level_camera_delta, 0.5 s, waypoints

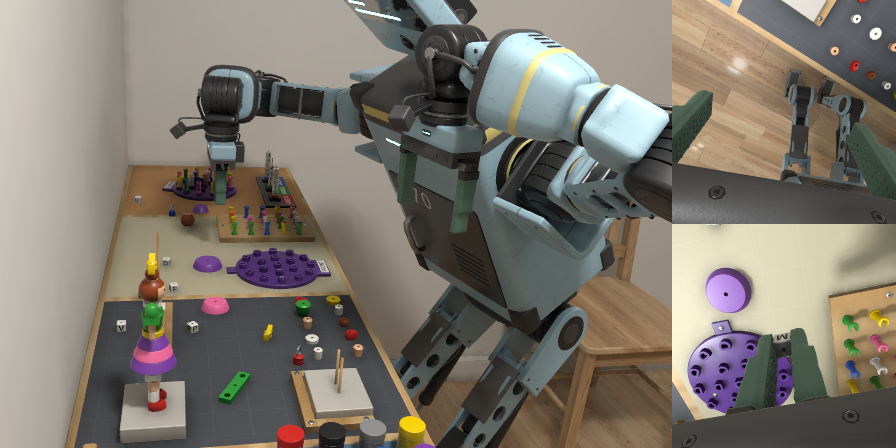R -200 452 1310, 0 100 0, -24 0 97, 13. L 153 296 876, 0 100 0, -50 0 87, 110. Base. Camera 576, 3 35 94, 100 -8 0

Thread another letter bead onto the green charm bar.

R510493627500501500494 L500500500 B500500500
